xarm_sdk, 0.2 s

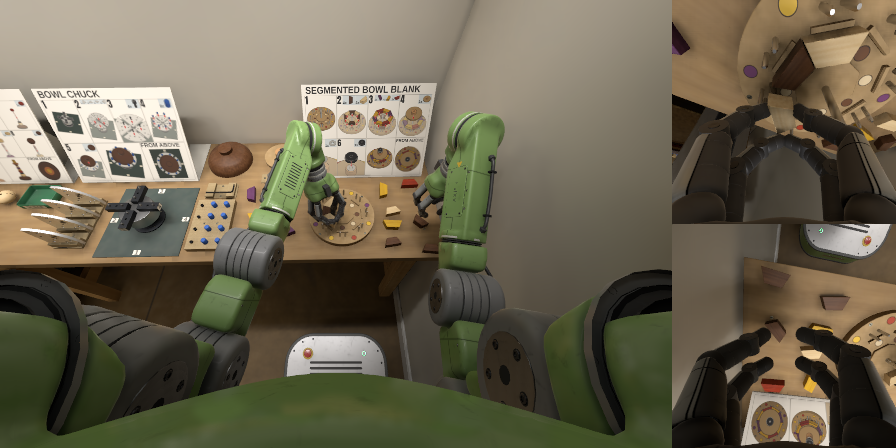R 483 -265 135, 1 0 -100, -20 98 0, 25, tips 18 -21 147, 18 20 146, -18 20 146, -18 -20 147. L 488 14 72, -30 -25 -92, 58 -81 3, 19, tips 18 15 147, 18 -20 147, -18 -5 143, -18 7 143. Base. Head 0 60. Camera 100 -1 714, 49 0 -87, 0 -100 0
right.set_servo_cartesian([482.8, -265.2, 135.3, 180.0, 0.4, -168.6])
right.set_gripper_position(171)
right.move_thumb(18.4, -20.9, 147.0)
right.move_index(18.4, 20.4, 146.3)
right.move_middle(-18.4, 20.2, 146.5)
right.move_ring(-18.4, -20.4, 146.7)
left.set_servo_cartesian([488.1, 13.6, 72.4, 178.1, 23.1, 34.8])
left.set_gripper_position(128)
left.move_thumb(18.3, 14.9, 146.9)
left.move_index(18.4, -20.0, 146.9)
left.move_middle(-18.4, -5.0, 143.1)
left.move_ring(-18.4, 6.5, 143.5)
base.move(0.0, 0.0, 0.0)
head.move(0.0, 60.2)

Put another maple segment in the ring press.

right.set_servo_cartesian([482.8, -265.2, 135.2, 180.0, 0.4, -168.6])
right.set_gripper_position(172)
right.move_thumb(18.4, -20.4, 147.0)
right.move_index(18.4, 20.3, 146.3)
right.move_middle(-18.4, 20.5, 146.6)
right.move_ring(-18.4, -20.7, 146.7)
left.set_servo_cartesian([489.1, 14.2, 64.8, 178.0, 23.2, 35.3])
left.set_gripper_position(29)
left.move_thumb(18.4, 0.5, 141.2)
left.move_index(18.4, 1.4, 139.2)
left.move_middle(-18.4, 4.9, 138.6)
left.move_ring(-18.4, -2.8, 138.9)
base.move(0.0, 0.1, 0.0)
